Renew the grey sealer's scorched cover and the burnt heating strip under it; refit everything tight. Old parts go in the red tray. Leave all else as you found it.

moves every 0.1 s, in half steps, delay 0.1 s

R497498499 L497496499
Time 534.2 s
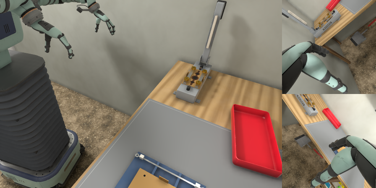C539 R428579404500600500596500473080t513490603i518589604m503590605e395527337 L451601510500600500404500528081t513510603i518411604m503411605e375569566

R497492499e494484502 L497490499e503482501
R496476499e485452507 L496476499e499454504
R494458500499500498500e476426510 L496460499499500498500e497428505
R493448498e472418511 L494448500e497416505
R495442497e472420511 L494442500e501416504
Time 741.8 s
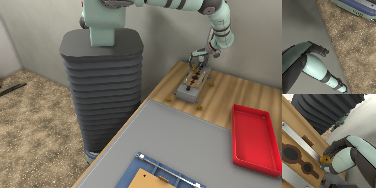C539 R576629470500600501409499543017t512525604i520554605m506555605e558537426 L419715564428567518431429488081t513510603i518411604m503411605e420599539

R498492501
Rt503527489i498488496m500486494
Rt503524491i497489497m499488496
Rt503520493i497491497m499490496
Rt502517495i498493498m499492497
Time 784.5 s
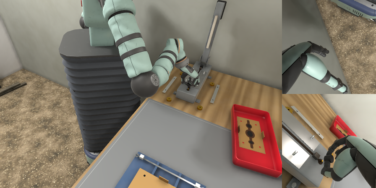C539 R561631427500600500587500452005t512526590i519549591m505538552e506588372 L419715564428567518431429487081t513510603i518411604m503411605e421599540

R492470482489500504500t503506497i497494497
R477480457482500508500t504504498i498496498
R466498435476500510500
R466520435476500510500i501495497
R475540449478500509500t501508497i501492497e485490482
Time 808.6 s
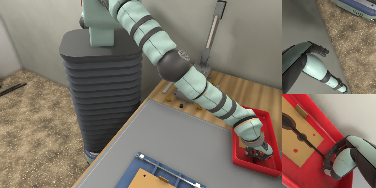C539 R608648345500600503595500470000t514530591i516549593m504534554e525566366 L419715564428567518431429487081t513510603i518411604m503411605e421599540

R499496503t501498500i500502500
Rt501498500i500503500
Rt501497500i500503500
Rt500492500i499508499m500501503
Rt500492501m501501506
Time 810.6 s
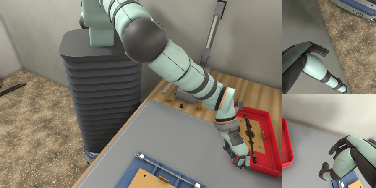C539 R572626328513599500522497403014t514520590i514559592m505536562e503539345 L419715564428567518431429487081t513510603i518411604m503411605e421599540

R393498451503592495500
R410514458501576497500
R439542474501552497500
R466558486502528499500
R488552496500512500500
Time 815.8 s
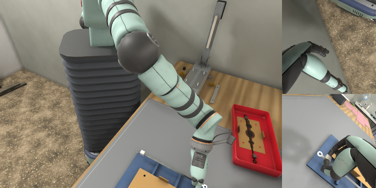C539 R548639317514599493455500410000t515529591i515548593m505534553e500546345 L419715564428567518431429487081t513510603i518411604m503411605e421599540

R500478500
hold
hold
hold
R499474503
R500450506500498500500
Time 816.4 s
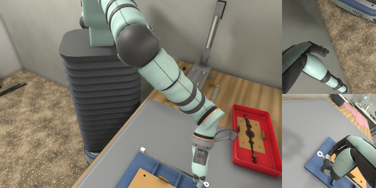C539 R548636317514599493455500411000t515529591i515548593m505534553e500542344 L419715564428567518431429487081t513510603i518411604m503411605e421599540

R506442523501494502500e483464493
R511450547501488502500e463500491
R518470572502480499500e445552493
R521486590500474500500e448584501
R521494596500472500500e463590510
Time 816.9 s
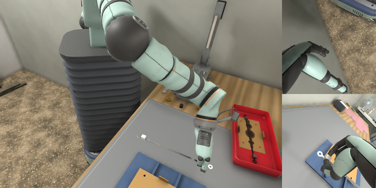C539 R551625327514599495464501407000t515529591i515548593m505533553e492540342 L419715564428567518431429487081t513510603i518411604m503411605e420599540

R525496601499472498500e482582516
R527498605499470498500e497574522
R527498605500470500500e508566525
R526498603500470500500e516562528
R526498603502470499500e513576540
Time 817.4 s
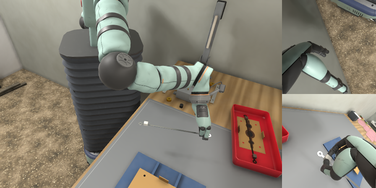C539 R557624353515599498491500400000t515529591i515548593m505533553e488561347 L419715564428567518431429487081t513510603i518411604m503411605e420599540

R526498603502472499500e508590554
R526498603500472500500e507594565
R525498601500470500500e509588573
R525498601500470500500e509580579
R526498603500472500500e513570582
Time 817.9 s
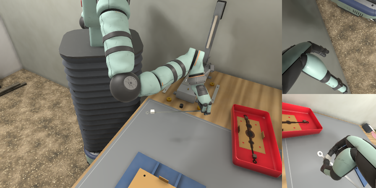C539 R564624381515599503518500402000t515529591i515548593m505533553e491584362 L419715564428567518431429487081t513510603i518411604m503411605e420599539

R524498604502472499500e515558583
R525498601502470499500e516546579
R525498601499470498500
R525498601499470498500
R525498599502470499500
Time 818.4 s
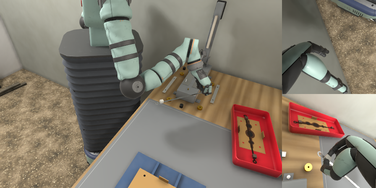C539 R571624410514599507545500410000t515529591i515548593m505533553e497598384 L419715564428567518431429487081t513510603i518411604m503411605e421599540

R525498599502472499500e549498534
R525498599502472499500e553494533
R525498599502470499500e554492537
R527496599502470499500e553490539
R527496599503472501500e554486543
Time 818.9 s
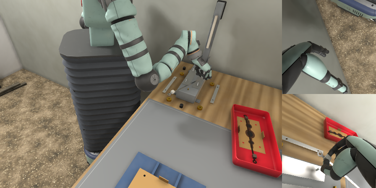C539 R578624438512599510567499426000t515529591i515548593m505533553e510598395 L419715564428567518431429487081t513510603i518411604m503411605e420599540

R525498599501472502500e554480543
R525498601502470499500e553478546
R524500597502472499500e551476544
R521508583502474499500
R518518566502480499500
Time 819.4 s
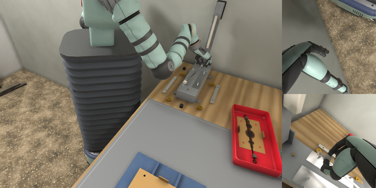C539 R585624466509599513585500447000t515529591i515548593m505533553e525593408 L419715564428567518431429487081t513510603i518411604m503411605e420599540

R510528537503488501500
R503532509
R499522496
hold
hold
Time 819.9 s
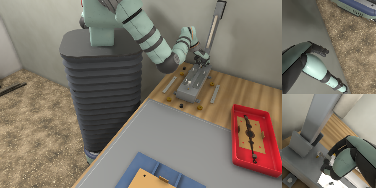C539 R587631475507599514590500456000t515529591i515548593m505533553e529591412 L419715564428567518431429487081t513510603i518411604m503411605e420599540

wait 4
R499498498
hold
R499498498
hold
hold
R499504498500498500500
R501510497497498499500
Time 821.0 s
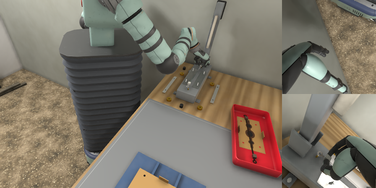C539 R587632475507599515590500456000t515529591i515548593m505533553e528591412 L419715564428567518431429487081t513510603i518411604m503411605e420599539

R502506499497498499500
R500500500
hold
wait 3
R499500498
R499502498
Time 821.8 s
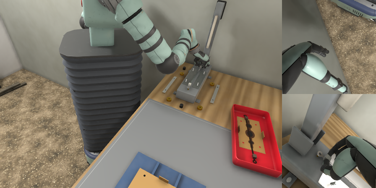C539 R588633474507599513590499457000t515529591i515548593m505533553e529591412 L419715564428567518431429487081t513510603i518411604m503411605e420599539

R500504500
R498506501
R497506499
R499508498
R499506498e506494498
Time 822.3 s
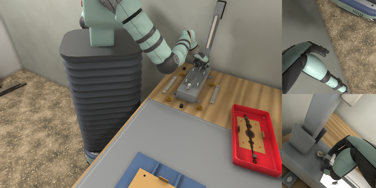C539 R588635475507599513590499457000t515529591i515548593m505533553e528591412 L419715564428567518431429487081t513510603i518411604m503411605e420599539

R498502501
R500500500
hold
R499500498
hold
R499498498
R499488498
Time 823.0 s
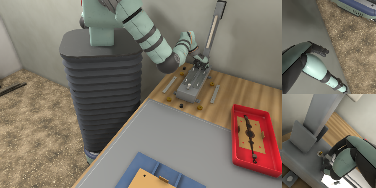C539 R588636475507599513590499457000t515529591i515548593m505533553e529590412 L419715564428567518431429487081t513510603i518411604m503411605e421599540

R499478498
R499478498504498499500
R497486499507498496500
hold
hold
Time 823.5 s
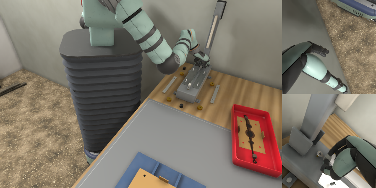C539 R588633474508598516591499458000t515529591i515548593m505533553e529590410 L419715564428567518431429487081t513510603i518411604m503411605e421599540

hold
R500500500498500501500
R500500500496500501500
R500502500496500501500
R499504498
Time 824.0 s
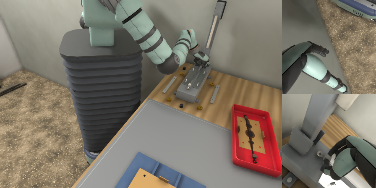C539 R588633475508599515591499458000t515529591i515548593m505533553e529590411 L419715564428567518431429487081t513510603i518411604m503411605e421599540

R499504498
R499504498
R500506500
R500508500
R499506498
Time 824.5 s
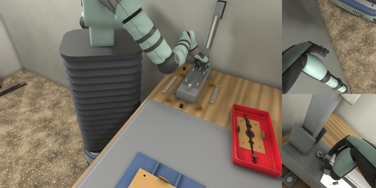C539 R588636475508599514591499458000t515529591i515548593m505533553e529591411 L419715564428567518431429487081t513510603i518411604m503411605e421599540

R497502499
hold
hold
R499498498t502517490i504482488
Rt500499500i500499500
Ri500501500
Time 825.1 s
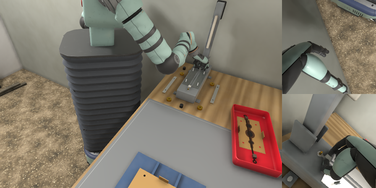C539 R588637474508599514591499458000t515529591i515548593m505533553e528591411 L419715564428567518431429487081t513510603i518411604m503411605e421599540

Rt500498500i500502500
Rt500498500i500503500
Rt500497500i500503500
Rt500493499i499509499m500501504
Rt499493500i498511498m501501505
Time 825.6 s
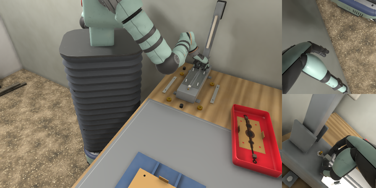C539 R588637474508599514591499458005t515525591i515552593m505533553e528591411 L419715564428567518431429487081t513510603i518411604m503411605e421599540

Rt499495500i499507499m501502507
Rt499499500i500502500m500502505
R500484500i500499500m500502504
R499464498
R491454484498500501500i500499500e499498484
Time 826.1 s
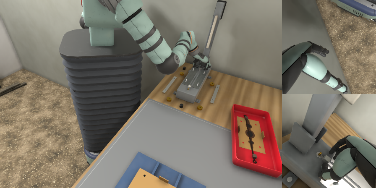C539 R588635474508599514591499458015t514520591i514560592m505536561e528591411 L419715564428567518431429487081t513510603i518411604m503411605e421599540

R476458460496500501500e488504464
R461472435495500504500e472512446
R453486415493502504500e458514432
R447494404493502504500e451510423
R444498401491502505500e448504420
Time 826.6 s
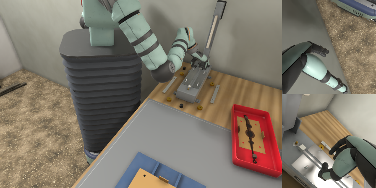C539 R577627456506599510590499457015t514520590i514559592m505536562e520593395 L419715564428567518431429487081t513510603i518411604m503411605e421599540

R444500401491502505500e446498419
R444500403491502505500e446490419
R448500406491502505500e447480423
R449500411491502505500e448472427
R459502427493502504500e460472442
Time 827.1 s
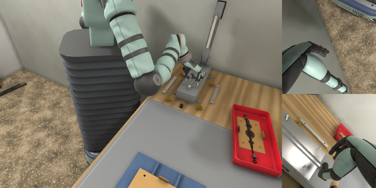C539 R564627432502600503590499456015t514520590i514559592m505536562e508590377 L419715564428567518431429487081t513510603i518411604m503411605e420599539

R473506452495502504500
R487506475
R495502491
hold
hold
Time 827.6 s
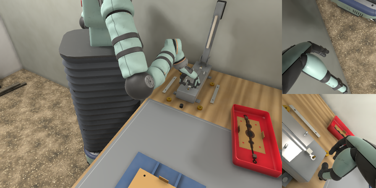C539 R559628423501600500590500455015t514520590i514559592m505536562e502586367 L419715564428567518431429487081t513510603i518411604m503411605e420599540

hold
hold
hold
R503498501
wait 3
R491498484500502500500
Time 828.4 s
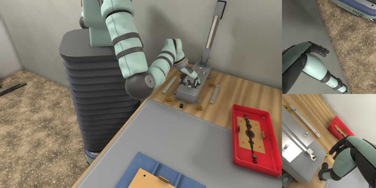C539 R559629423500600500589500455015t514520590i514559592m505536562e502586368 L419715564428567518431429487081t513510603i518411604m503411605e420599540

R480498465500504500500
R472506453500506500500
R470520449
R480540465500504500500e479478475
R491556484e492498496
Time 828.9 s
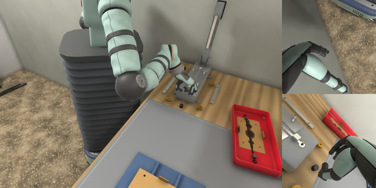C539 R553632413500600500588500452015t514520590i514559592m505536562e495581360 L419715564428567518431429487081t513510603i518411604m503411605e420599540

R498552494e497508505
R500536500e500508506
R501516502
R500504500
hold
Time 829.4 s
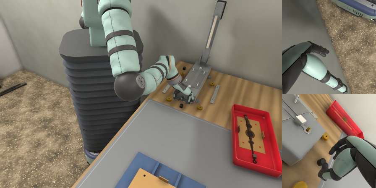C539 R552642412500600500587500451015t514520590i514559592m505536562e494581360 L419715564428567518431429487081t513510603i518411604m503411605e420599539

hold
R502512499
R501526497
R499528498
R499524498
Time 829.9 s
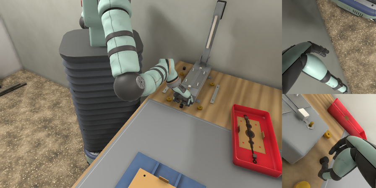C539 R552646411500600500587500451015t514520590i514559592m505536562e494582361 L419715564428567518431429487081t513510603i518411604m503411605e420599539

R500514500
hold
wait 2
Rt500505500i500495500
hold
Ri500495500
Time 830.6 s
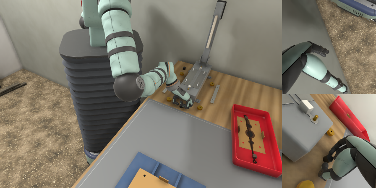C539 R552649411500600500587500451014t514521591i514558592m505536562e494583362 L419715564428567518431429487081t513510603i518411604m503411605e420599539

Ri500495500
Rt500501500i500495500
Rt500502500i501495500
Rt500499499i500499499
Rt500502498i500497498m500500499
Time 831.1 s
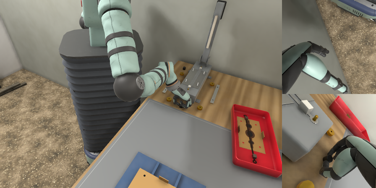C539 R552649411500600500587500451006t514525591i515551592m505536562e494583362 L419715564428567518431429487081t513510603i518411604m503411605e420599539

R500498500t501505498i501495497m500500497
Rt501505498
R500484500t501506498i501494497m500500497
R500460500i501494498m500500497
R501434502e504482486
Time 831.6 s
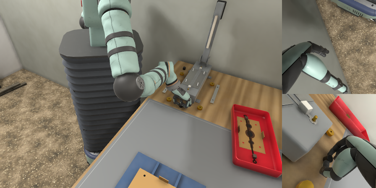C539 R552648411500600501587500451005t515525590i515550591m505537559e493582361 L419715564428567518431429487081t513510603i518411604m503411605e420599539

R503412503m500500497e508480487
R510414518i501494497e515496501
R521434539e527524529
R533462561498500501500m500500498e537544555
R540488575e546552573
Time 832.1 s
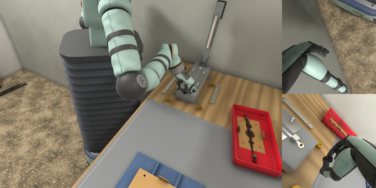C539 R554629415500600501587500451005t515525590i515550592m505537555e497582361 L419715564428567518431429487081t513510603i518411604m503411605e420599539

R536508564
R518528534m500501499
R505528509
R499512498
hold
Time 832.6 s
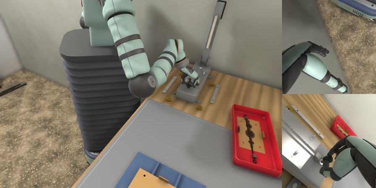C539 R561632428500600500587500451006t515525590i515550592m505537553e504590374 L419715564428567518431429487081t513510603i518411604m503411605e421599540

hold
hold
R502500499
R502504499
R502504499
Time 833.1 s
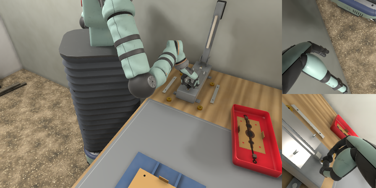C539 R561633427500600500587500451006t515525590i515550592m505538553e504590373 L419715564428567518431429487081t513510603i518411604m503411605e421599540

R500504500
R500506500
R500506500
R500506500
R500504500
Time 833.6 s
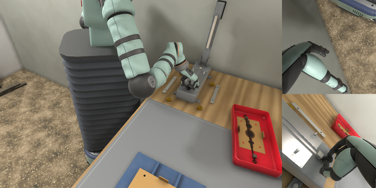C539 R561635427500600500587500451006t515525590i515550592m505538553e504590373 L419715564428567518431429487081t513510603i518411604m503411605e421599540

hold
hold
Rt501505499i501495498
Rt500502499i500498499
Rt500499500i500501500
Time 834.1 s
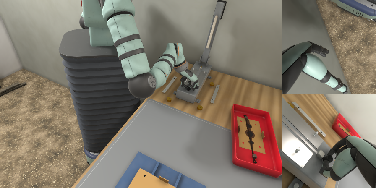C539 R561635427500600500587500451006t515525590i515550592m505538553e504590373 L419715564428567518431429487081t513510603i518411604m503411605e421599540

Rt500498500
Rt500497500i500502500
Rt500497500i500503500
hold
Rt499500500i499503500m500499503
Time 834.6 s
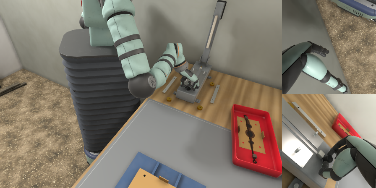C539 R561635427500600500587500451010t515522590i515553592m505538553e504590373 L419715564428567518431429487081t513510603i518411604m503411605e421599540

Rt500501500m500499506
R500490500m500499506
R500482500t500501500m500500505
R498480501m500500504
R497480499e503496495
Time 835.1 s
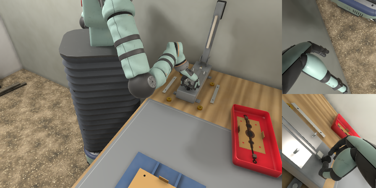C539 R561634427500600500587500451011t515522590i514556592m505536559e504590373 L419715564428567518431429487081t513510603i518411604m503411605e421599540

hold
R500494500
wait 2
Rt500503500i500497500
Rt500505500i501494500
hold
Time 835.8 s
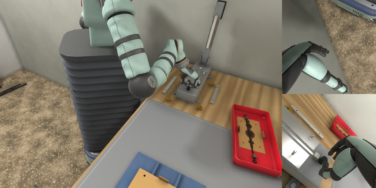C539 R561631427500600500587500451010t514523590i514555592m505536562e504589373 L419715564428567518431429487081t513510603i518411604m503411605e420599540

Ri501494500
Rt500502500i500494500
Ri500494500
Rt500502500i501494499
Rt500503500
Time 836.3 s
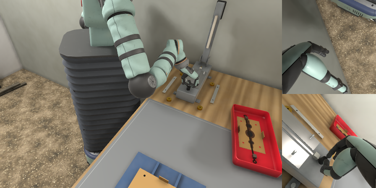C539 R561631427500600500587500451000t515528591i516545592m505536562e504589373 L419715564428567518431429487081t513510603i518411604m503411605e420599540

Rt500504500
Rt500504500
Rt500505500
R500502500t500505500
R500506500t500503498i500497498
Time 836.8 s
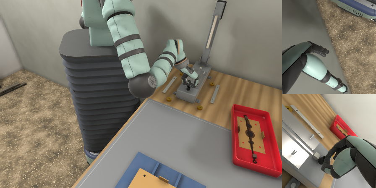C539 R561631427500600500587500451000t515532591i516543592m505536562e504589373 L419715564428567518431429487081t513510603i518411604m503411605e420599540

R500510500m500500498
R500514500t502507495i502492495
R500518500t504518488i504483487m500500497
R500522500t506527478i506477477m500500497
Rt507528476i507476475
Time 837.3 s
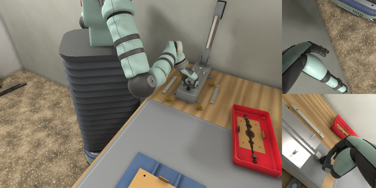C539 R561633427501600500587499451000t514534589i516542590m506536560e504589373 L419715564428567518431429487081t513510603i518411604m503411605e421599540

Rm500500497
R500512500i507475475
R499502498t506527476m500500497
R499494498i507475474
R500486500t506526474m500500498
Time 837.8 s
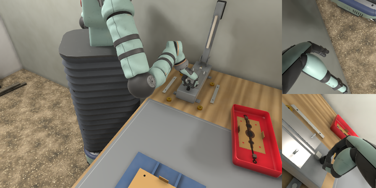C539 R561633427501600500587499451000t514536590i516542591m506536556e503589373 L419715564428567518431429487081t513510603i518411604m503411605e421599540

R500482500t507526475i507475474m500501498
R500484500t506524477i506476476
Rt506524478i506476477e505496496
R500496500t505522480i506478479
R500496500t505521482i505479481m500500501
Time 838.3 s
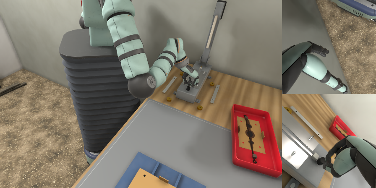C539 R561630427500600500587500451000t514536590i516543591m506537553e504589373 L419715564428567518431429487081t513510603i518411604m503411605e420599540

Rt504519484i505481483
Rt504517485i505483485m500501498
Rt503515487i504485487m500500498
Rt503513488i504486488m500500498
Rt503513489i504487489m500501498
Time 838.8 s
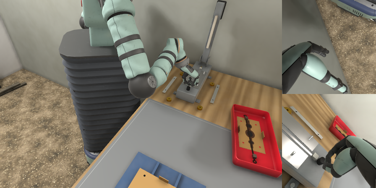C539 R561630427500600500587500451000t514536590i516542591m506538552e504589373 L419715564428567518431429487081t513510603i518411604m503411605e420599540

R501494510500494500500t502510491i503491491m500500499
R505488528503482501500t501500496i501502497m500499504
R509488554503464501500t500487501i499516501m500498509
R511494583504444501500t499481502i498520503m500499507
R515498602507432502500t499484503m500500505e566472514
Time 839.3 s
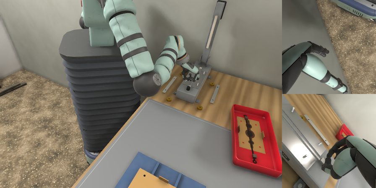C539 R562628436500600501595501470001t515529589i516550590m506536557e508588374 L419715564428567518431429487081t513510603i518411604m503411605e420599540

R516498611507426502500i499507501m500500505e573468522
R516496613507424502500t500498500e571470531
R517496614507424502500i500499500e570470540
R517496614507424502500t500501500
R517496614507422502500t500501500
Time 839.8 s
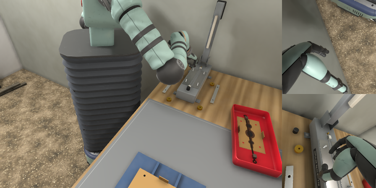C539 R567628466496600504593502538018t514518590i515561592m506536563e526581382 L419715564428567518431429487081t513510603i518411604m503411605e421599540

R516500613508424504500i499499500
R515502609508428504500t500501500
R513518589507442502500t500501500
R508546554506464500500t500502500i500499499
R504558526504482499500
